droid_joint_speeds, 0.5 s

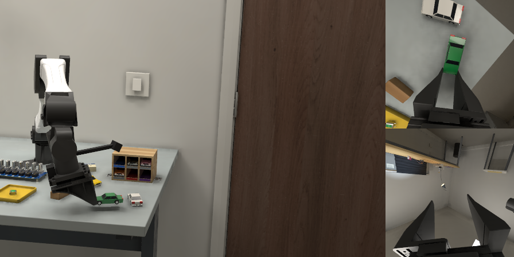R joints 2 -52 169 -15 89 -20, 350 -304 122, 98 4 -20, -11 94 -33, 75. L joints 22 46 64 70 104 -91, 517 208 29, 8 22 -97, 92 -39 -2, 29. Camera 1687 -492 515, -74 64 -21, 65 76 5

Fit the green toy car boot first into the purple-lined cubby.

[0.00, 0.00, 0.00, 0.00, 0.00, 0.00, 0.00, -0.33, -0.13, -0.02, 0.30, -0.09, 1.13, 0.75]
